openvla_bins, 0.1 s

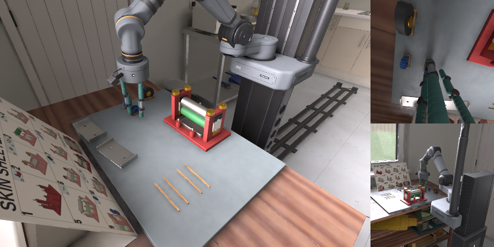R -181 -52 769, -8 77 64, 98 -5 18, 39. Base. Camera 467, 3 -80 -60

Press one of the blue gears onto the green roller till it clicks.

128 124 126 128 127 127 57 128 128 128
